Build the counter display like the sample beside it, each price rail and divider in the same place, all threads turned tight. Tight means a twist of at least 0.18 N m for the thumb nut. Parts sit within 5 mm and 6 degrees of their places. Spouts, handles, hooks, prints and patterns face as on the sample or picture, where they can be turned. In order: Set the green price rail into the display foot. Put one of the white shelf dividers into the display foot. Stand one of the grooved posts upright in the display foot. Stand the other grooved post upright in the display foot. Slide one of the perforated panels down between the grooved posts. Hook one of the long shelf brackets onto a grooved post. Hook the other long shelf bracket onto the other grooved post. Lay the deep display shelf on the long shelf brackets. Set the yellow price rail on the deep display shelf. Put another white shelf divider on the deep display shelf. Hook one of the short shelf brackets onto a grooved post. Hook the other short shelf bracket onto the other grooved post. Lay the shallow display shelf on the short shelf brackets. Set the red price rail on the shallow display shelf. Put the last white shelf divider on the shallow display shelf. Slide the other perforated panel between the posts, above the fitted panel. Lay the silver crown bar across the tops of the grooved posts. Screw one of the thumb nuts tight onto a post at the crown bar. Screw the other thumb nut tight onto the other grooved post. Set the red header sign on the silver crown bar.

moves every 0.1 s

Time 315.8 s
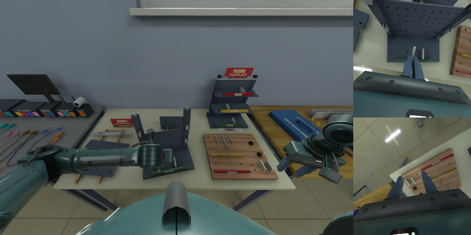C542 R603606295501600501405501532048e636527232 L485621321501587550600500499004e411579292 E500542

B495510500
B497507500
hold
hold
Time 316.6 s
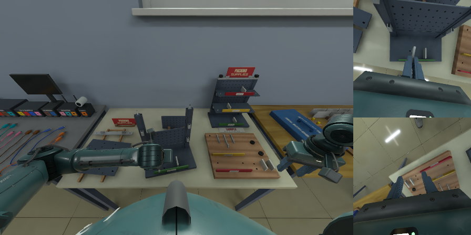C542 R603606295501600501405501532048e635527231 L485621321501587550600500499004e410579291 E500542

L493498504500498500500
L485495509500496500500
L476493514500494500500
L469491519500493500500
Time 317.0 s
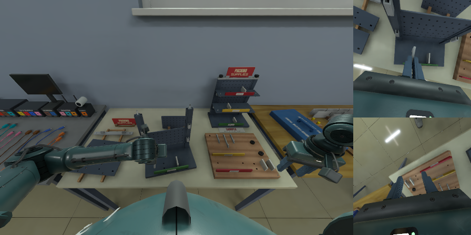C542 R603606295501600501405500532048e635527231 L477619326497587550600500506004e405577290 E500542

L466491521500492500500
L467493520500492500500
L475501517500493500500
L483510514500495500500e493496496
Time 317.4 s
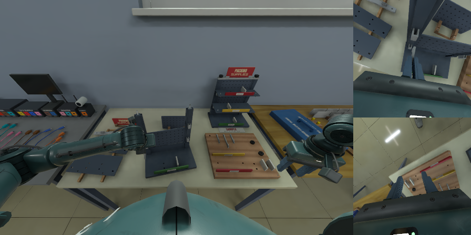C542 R603606295501600501405500532048e635527231 L465618334492587549599500517004e397573287 E500542

L491514509500497501500
L496513506
L499509503
hold
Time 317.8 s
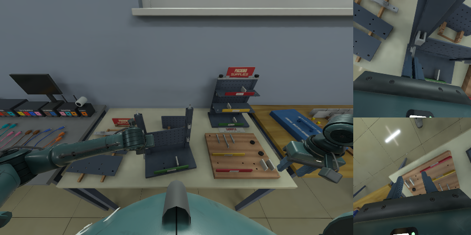C542 R603606295501600501405501532048e635527231 L463622336490587549598500519004e397574286 E500542

hold
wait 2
L500503504500500499500
L500507507
L500510505
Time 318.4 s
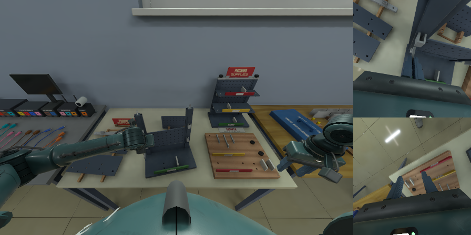C542 R603606295501600501405500532048e635527231 L463624338491587549598499519004e397574286 E500542

L500510502
L500509501
L500508500
L500505499
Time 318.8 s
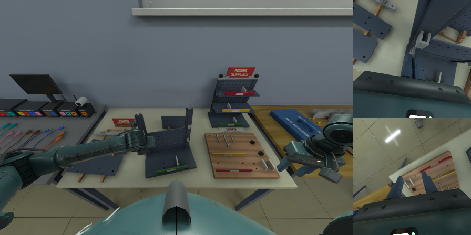C542 R603606295501600501405500532048e635527231 L463628339491587549598499519004e398576285 E500542

hold
hold
L500504499
L500508499
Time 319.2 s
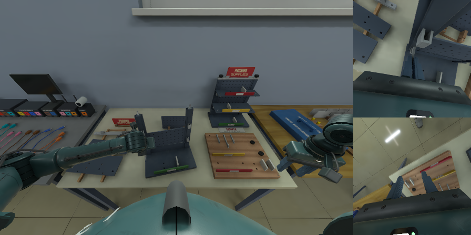C542 R603606295501600501405500532048e635527231 L463629339491587549598499519004e398576285 E500542

L500509499
L500509499
L500509499
L501507499
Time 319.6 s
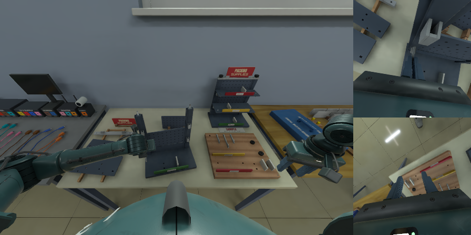C542 R603606295501600501405500532048e635527231 L463633339491586550598499519004e398578284 E500542

L501504499
hold
L500502500
L500500500
hold
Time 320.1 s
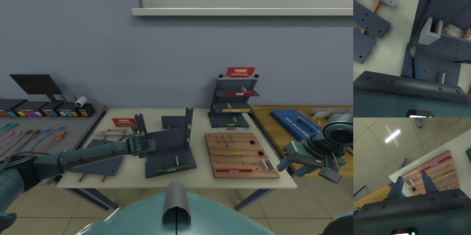C542 R603606295501600501405500532048e635527231 L463633339491586549598500519004e398578284 E500542

hold
L500500499500500500516
hold
hold
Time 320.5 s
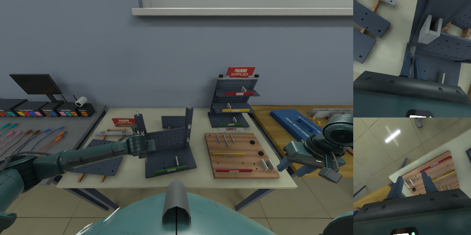C542 R603606295501600500405500532048e635527231 L463633338491587549598500519015e398578284 E500542

hold
L500500501
hold
hold
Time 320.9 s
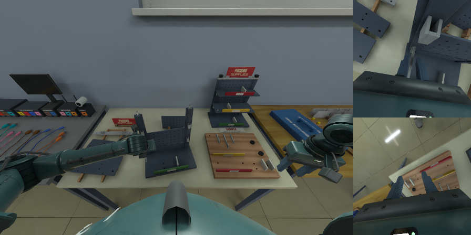C542 R603606295501600501405500532048e635527231 L463633338491587549598500519020e398578284 E500542

hold
R499502505501505500476 L501493496
R498504510502510500500 L502485491
R496506516503517500500 L502477487499500500500e495490503
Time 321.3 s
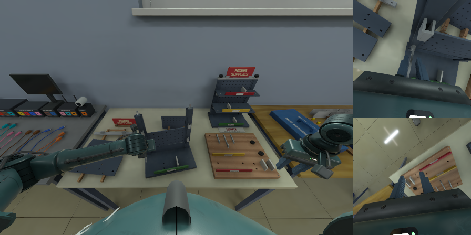C542 R603607298501600502409500542034e636530232 L464629336491587549598499519020e398577284 E500542

R495508521504522501500 L501472485497500499500
R494510525505525501500 L497473485492500498500
R493511527506527501500 L490475487487500498500
R492511528506528502500 L481476491482500497500
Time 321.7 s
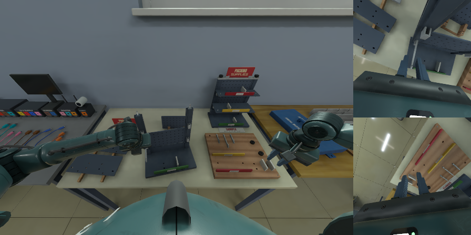C542 R600612309501600509432494573024e636544238 L461617330493593536598500518020e394571285 E500542

R493510529506528503500 L474477493478500496500
R493510530506528504500 L473478494478500495500
R493511530505528504500 L477480495480500496500
R492512530505528504500 L483485496485500497500
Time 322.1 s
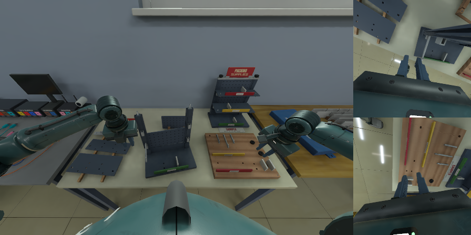C542 R597617322501599517468485594024e632559245 L450608328499600507598500518020e389564283 E500542

R492513531506528505500 L489490497490500498500
R492512532506528506500 L495495498495500499500
R492512532506527506500
R492512531506527506500
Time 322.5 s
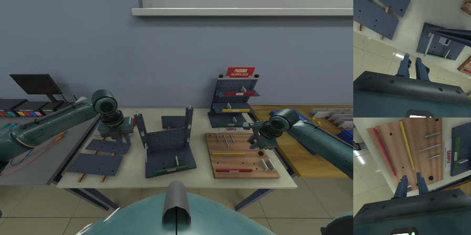C542 R593622336501597525510475596024e626571253 L448606327501600500598499518020e388562283 E500542

R492512531505527507500
R493511531505527508500
R493511530506527508500
R493511528506527509500
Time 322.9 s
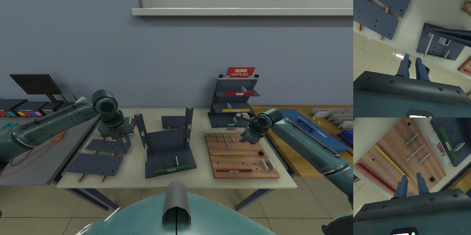C542 R590628349501595532550472582024e618580260 L448606327500600500598500518020e388562283 E500542

R493510527506526509500
R494509526506526510500
R494509526506526510500
R494510524505526511500
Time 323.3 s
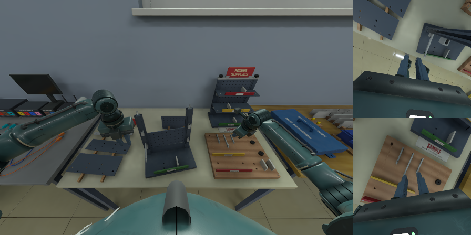C542 R588632360501592539581476553024e609587266 L448606327500600500598500518020e388562283 E500542

R494510523505526511500
R495512521506525512500
R495515520506525512500
R496519517505523512500
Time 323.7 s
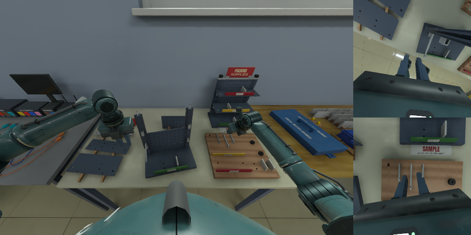C542 R586638369501589546598490517024e600592270 L448606327500600500598500518020e388562283 E500542

R497521514504520511500
R498520508503514507500
R499517504502508504500
R500510501
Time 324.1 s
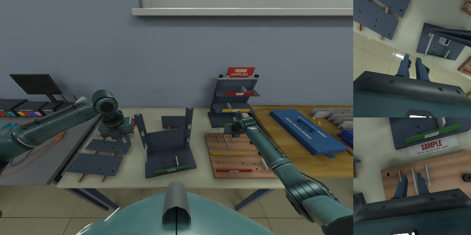C542 R585646372501587549600499499024e594596271 L448606327500600500598500518020e388562283 E500542

hold
hold
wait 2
R500508500
R500517501501500500500
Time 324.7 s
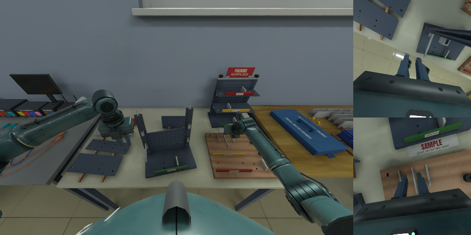C542 R585647372502587550600499499024e594597270 L448606327500600500598499518020e388562283 E500542

R500523500
R500523500
R500519500
R500513500
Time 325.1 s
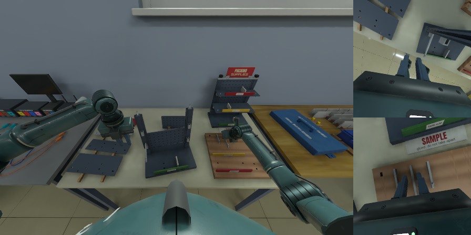C542 R585657372501587550600499499024e591598271 L448606327500600500598500518020e388562283 E500542

R500507500
hold
hold
R500500500500500500476
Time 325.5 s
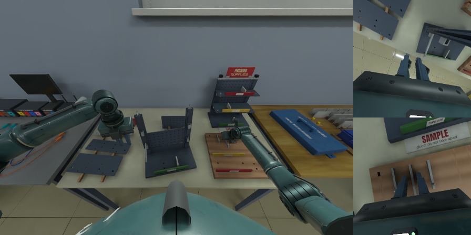C542 R585659372502587550600499499024e590598271 L448606327500600500598500518020e388562283 E500542

hold
hold
hold
hold
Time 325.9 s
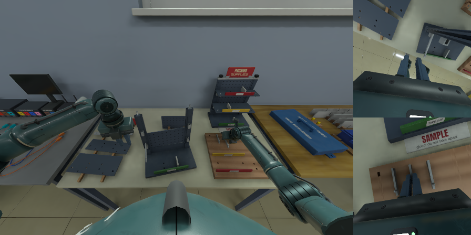C542 R585659372502587550600499499004e590598271 L448606327500600500598500518020e388562283 E500542

hold
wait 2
R500491500
R500482500
R500479499
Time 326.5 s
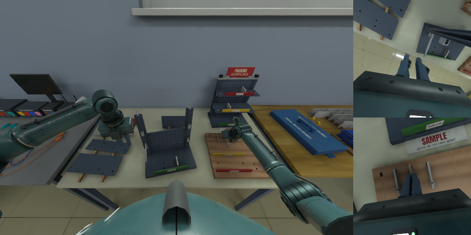C542 R585655372502586550600499499004e591598270 L448606327500600500598500518020e388562283 E500542

R498479498
R492481495
R484483490
R474482484500499499500
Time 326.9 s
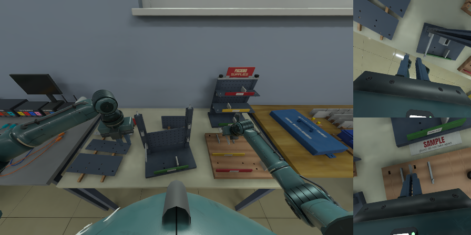C542 R581647370502586550600499499004e593598268 L448606327500600500598500518020e388562283 E500542

R466480480
R461479477499498499500
R460480477499497499500
R458480478500497499500
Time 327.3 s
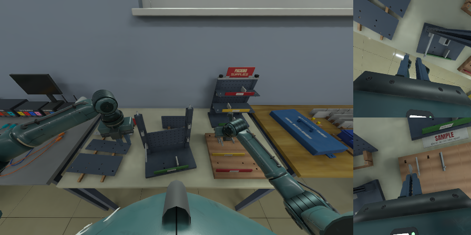C542 R565637361502587550600497502004e592601264 L448606327500600500598500518020e388562283 E500542

R457481478500496500500
R456481480500495500500
R454482483500494500500e486503507
R453483485500494501500
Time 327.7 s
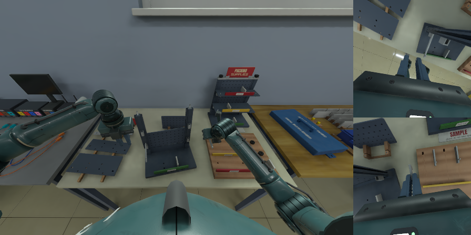C542 R545629353498586550600497509004e586603265 L448606327500600500598500518020e388562283 E500542

R453485487499495502500
R456488489500495501500
R462491491500495501500
R471496494500496501500
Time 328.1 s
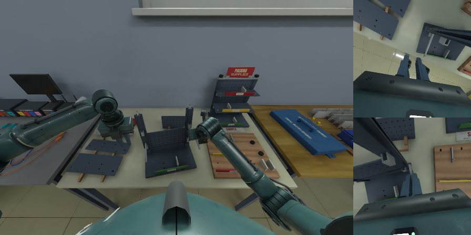C542 R526623348493586550599498516004e577605269 L448606327500600500598500518020e388562283 E500542

R481500498500497501500
R491501500
hold
hold
hold
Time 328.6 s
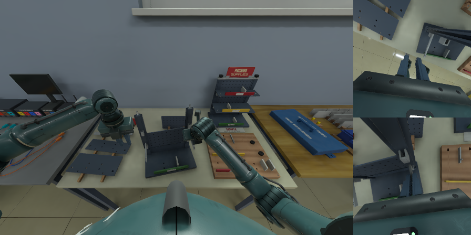C542 R521623348491586550598499519004e574605270 L448606327500600500598499518020e388562283 E500542

hold
hold
R499504504
R498508507
R499510506
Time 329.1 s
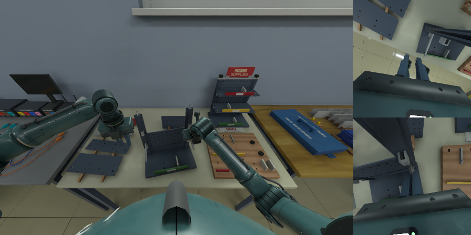C542 R521626350491586549598499519004e573605270 L448606327500600500598500518020e388562283 E500542

R499511503
R500511500
R500508500
R500505500
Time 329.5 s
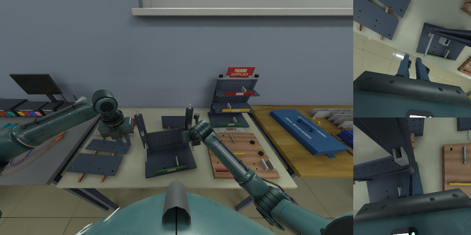C542 R521630350491586550598499519004e573605269 L448606327500600500598500518020e388562283 E500542

hold
hold
hold
R500503500
R500507500
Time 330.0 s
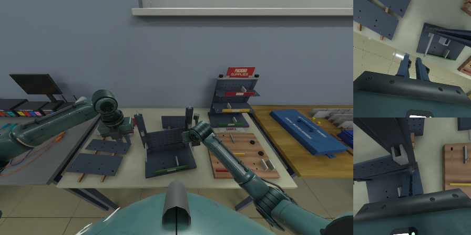C542 R521631350491586550598499519004e573606269 L448606327500600500598500518020e388562283 E500542

R500509500
R500509500
R500509499
R500507499
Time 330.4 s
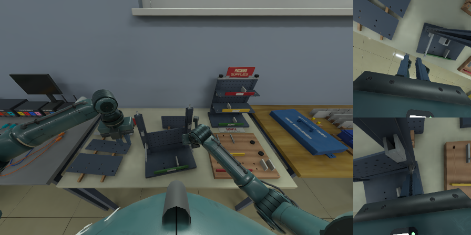C542 R521634350491586550598499519004e573606268 L448606327500600500598499518020e388562283 E500542

R500505500
R501504500
R501503500 L500501501
R501501500
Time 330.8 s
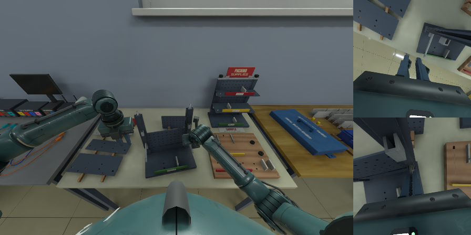C542 R521634350491586550598499519004e574606267 L448606327500600500598499518020e388562283 E500542

hold
R500501500
hold
hold
R500501500499500500516
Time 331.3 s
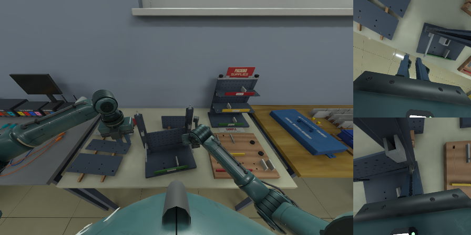C542 R521634350491586550598499519004e574606268 L448606327500600500598500518020e388562283 E500542

hold
hold
hold
hold
hold
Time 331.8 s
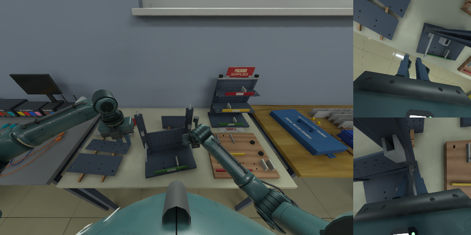C542 R521634350491587549598499519020e573606268 L448606327500600500598499518020e388562283 E500542

R501492496 L508502499500502499540
R502484491500500500540 L517503498501505498540
R504477484500502500540 L529506496502509497540
R505474479499504500540 L537508496503513496540
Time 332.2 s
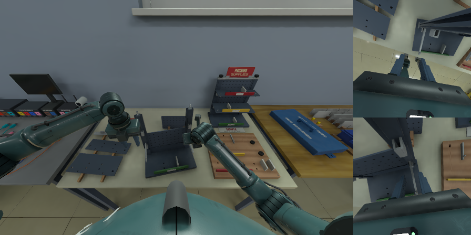C542 R522627345492587549598500517037e575606267 L457608326504600502600496508044e391564285 E500542

R507482474498509502540 L544511498504518495540e519509515
R508495468497514503540 L547514500505521494540
R510510462497519503540 L547519502506522493540
R511520458497521504540e502512462 L544525502507522493540
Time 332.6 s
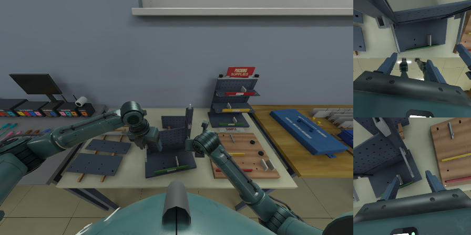C542 R525626330499588547600504494073e574610259 L477615326515599506596487477080e400569291 E500542

R511526456497521504540e504511456 L537533500507519494534
R511528456498520503532e504509453 L531538498507516496500
R511528455499520503500e504506451 L526542497506513497500
R511527456499520503500e504503452 L522543496505511498500
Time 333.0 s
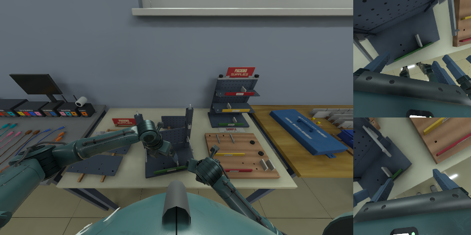C542 R530638310508589544593509464109e576614239 L491632325522597511587485454110e407577291 E500542

R511525460499519503500 L518540495505510498500
R509522465500517502500e507497467 L515534495504508498500
R506517474500513501500e513495483 L511525496503506499500
R504511484500508501500e513496495 L506516498502504500500
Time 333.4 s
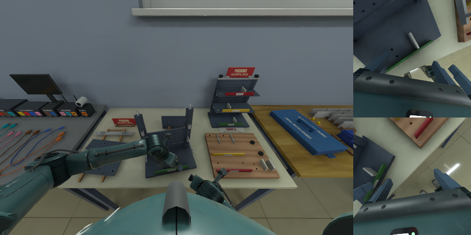C542 R533647297515590542582512444109e579613224 L497645323526596513581486443110e412584289 E500542

R503506492500504501500e508498499 L503508499
Re503500500
hold
hold
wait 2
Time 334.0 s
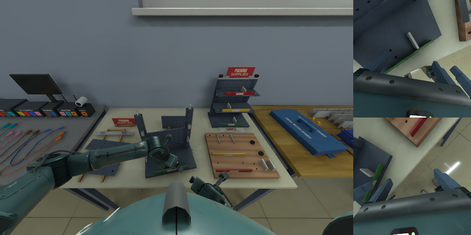C542 R533647295515590541581513443109e581612224 L497646322526596514581486443110e413585289 E500542

Re503499505
R499500500e510497513
Re514496518
hold
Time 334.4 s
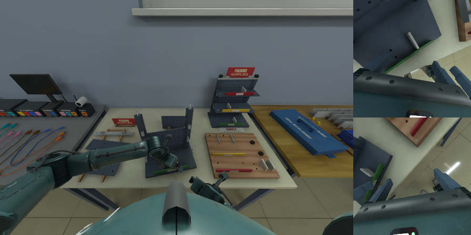C542 R533648295515590542581513443109e584612228 L497646322526596514581487443110e413585289 E500542

R501500500499500500500
hold
hold
hold
B497500500
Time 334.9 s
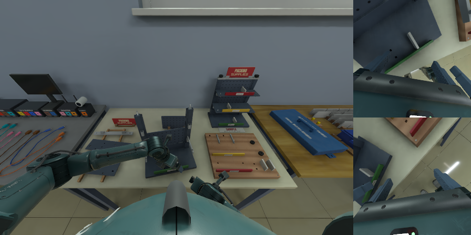C542 R533648295515590541581512443109e585611229 L497646322526596514581486443110e413585289 E500542

B485500500
B469500500
B456500500
B452500500
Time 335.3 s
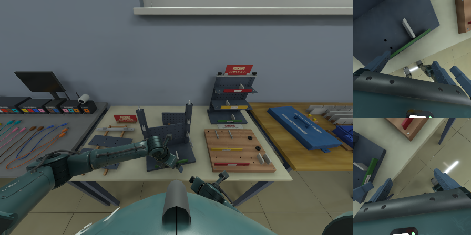C542 R533648295515590541581512443109e585611229 L497646322526596513581486443110e413585289 E500542

B458500500
B472500500
B489501501
B500503503
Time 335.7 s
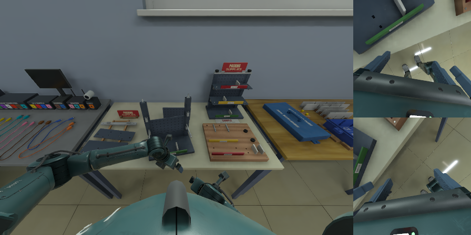C542 R533647296515590541581512443109e585612230 L497646323526596514581487443110e413585290 E500542

B505507508
R499500500 B505512515
B504517521
B504522526
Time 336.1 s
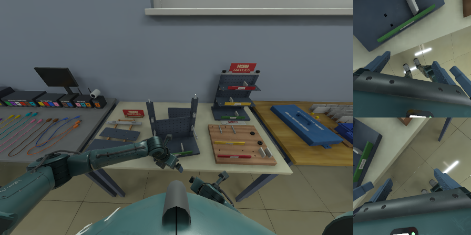C542 R533648295515590541581512443109e585611229 L497646322526596514581487443110e413585289 E500542

B506526530
B507529535
B507532538
B507534541
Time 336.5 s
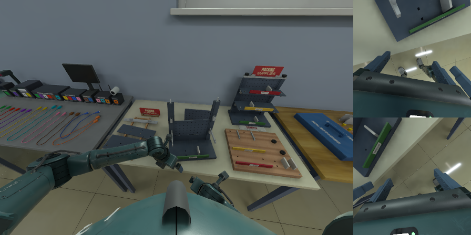C542 R533648295515590541581512443109e585611229 L497646322526596514581487443110e413585289 E500542

B508536543
B508537545
B508537545
B508537545
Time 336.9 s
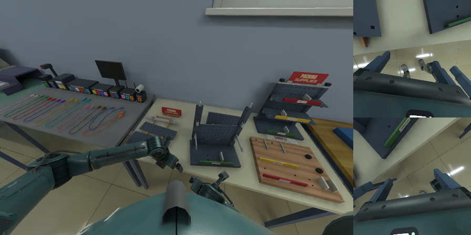C542 R533648295515590541581512443109e585611229 L497646322526596514581486443110e413585289 E500542

B508537544
B508535542
B508532539
B507530536
